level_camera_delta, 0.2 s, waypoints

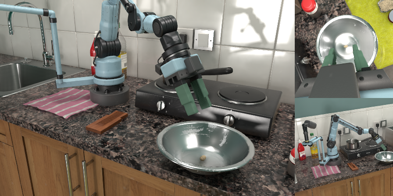R 124 251 599, 38 84 -39, -72 0 -69, 44. Camera 393, 0 36 93, 100 0 0

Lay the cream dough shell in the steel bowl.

done
